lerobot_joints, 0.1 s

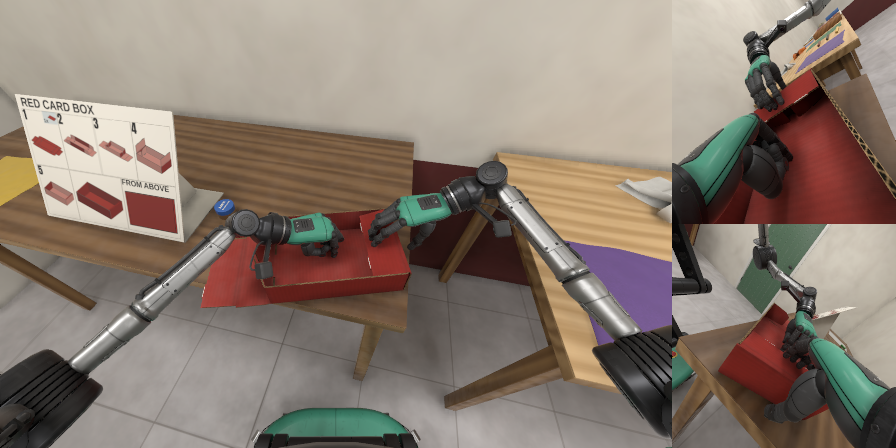R joints 37 35 -27 85 97 -85 -76, 473 -134 855, -3 33 -94, -10 94 33, 80, tips 15 3 125, 21 98 125, 4 99 125, -12 93 122, -28 93 108. L joints 30 31 -39 96 81 -51 -52, 474 5 815, 11 -37 -92, -25 89 -39, 0, tips 21 -44 80, 18 -45 123, 6 -43 74, -10 -40 66, -22 -39 60. Torso joints 255. Base. Head 0 42. Camera 130 -1 1306, 66 0 -75, 0 -100 0
{"right_j1.pos": 36.7, "right_j2.pos": 35.0, "right_j3.pos": -26.8, "right_j4.pos": 84.6, "right_j5.pos": 97.2, "right_j6.pos": -85.1, "right_j7.pos": -75.7, "right_grip.pos": 84, "right_thumb_x.pos": 15.5, "right_thumb_y.pos": 3.2, "right_thumb_z.pos": 124.6, "right_index_x.pos": 20.8, "right_index_y.pos": 97.7, "right_index_z.pos": 125.0, "right_middle_x.pos": 3.6, "right_middle_y.pos": 99.1, "right_middle_z.pos": 125.0, "right_ring_x.pos": -12.2, "right_ring_y.pos": 92.8, "right_ring_z.pos": 121.7, "right_little_x.pos": -27.5, "right_little_y.pos": 93.2, "right_little_z.pos": 107.8, "left_j1.pos": 29.8, "left_j2.pos": 30.7, "left_j3.pos": -38.6, "left_j4.pos": 96.1, "left_j5.pos": 81.1, "left_j6.pos": -51.1, "left_j7.pos": -51.7, "left_grip.pos": 0, "left_thumb_x.pos": 20.6, "left_thumb_y.pos": -44.3, "left_thumb_z.pos": 80.1, "left_index_x.pos": 17.7, "left_index_y.pos": -44.8, "left_index_z.pos": 123.3, "left_middle_x.pos": 6.1, "left_middle_y.pos": -43.3, "left_middle_z.pos": 74.4, "left_ring_x.pos": -10.0, "left_ring_y.pos": -40.1, "left_ring_z.pos": 66.1, "left_little_x.pos": -22.4, "left_little_y.pos": -39.2, "left_little_z.pos": 59.7, "t1.pos": 254.9, "forward.pos": 0.0, "left.pos": 0.0, "turn_left.pos": 0.0, "pan.pos": 0.0, "tilt.pos": 42.0}

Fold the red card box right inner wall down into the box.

{"right_j1.pos": 37.4, "right_j2.pos": 35.3, "right_j3.pos": -28.1, "right_j4.pos": 85.8, "right_j5.pos": 94.7, "right_j6.pos": -84.5, "right_j7.pos": -73.4, "right_grip.pos": 61, "right_thumb_x.pos": 15.5, "right_thumb_y.pos": 10.2, "right_thumb_z.pos": 124.7, "right_index_x.pos": 20.8, "right_index_y.pos": 87.7, "right_index_z.pos": 126.0, "right_middle_x.pos": 3.6, "right_middle_y.pos": 94.1, "right_middle_z.pos": 124.9, "right_ring_x.pos": -12.2, "right_ring_y.pos": 91.8, "right_ring_z.pos": 121.7, "right_little_x.pos": -27.6, "right_little_y.pos": 90.2, "right_little_z.pos": 108.8, "left_j1.pos": 29.6, "left_j2.pos": 30.6, "left_j3.pos": -38.9, "left_j4.pos": 95.1, "left_j5.pos": 81.0, "left_j6.pos": -51.2, "left_j7.pos": -52.4, "left_grip.pos": 0, "left_thumb_x.pos": 21.3, "left_thumb_y.pos": -44.7, "left_thumb_z.pos": 80.6, "left_index_x.pos": 20.6, "left_index_y.pos": -32.9, "left_index_z.pos": 117.4, "left_middle_x.pos": 6.1, "left_middle_y.pos": -43.1, "left_middle_z.pos": 74.6, "left_ring_x.pos": -10.0, "left_ring_y.pos": -40.3, "left_ring_z.pos": 66.0, "left_little_x.pos": -22.3, "left_little_y.pos": -39.2, "left_little_z.pos": 59.6, "t1.pos": 254.3, "forward.pos": 0.0, "left.pos": 0.0, "turn_left.pos": 0.0, "pan.pos": -0.2, "tilt.pos": 42.0}
